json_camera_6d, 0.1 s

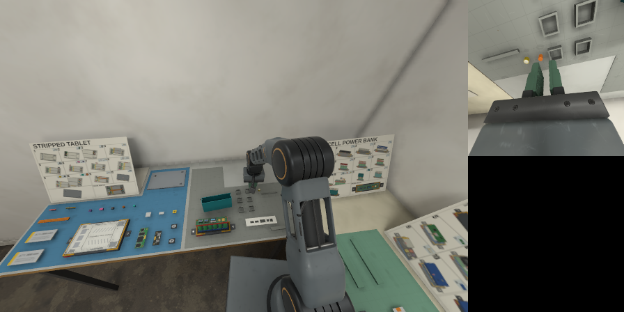R 93 144 793, 0 73 69, -100 2 -2, 14. Base. Camera 1530, 0 -72 -69
{"arm": {"position": [0.093, 0.144, 0.793], "rotation": [0.032, 0.686, -0.727, -0.999, 0.022, -0.023], "gripper": 0.014}, "base": [0.000, 0.000, 0.000]}

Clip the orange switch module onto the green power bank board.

{"arm": {"position": [0.102, 0.146, 0.810], "rotation": [0.110, 0.682, -0.723, -0.994, 0.076, -0.080], "gripper": 0.014}, "base": [0.000, 0.000, 0.000]}
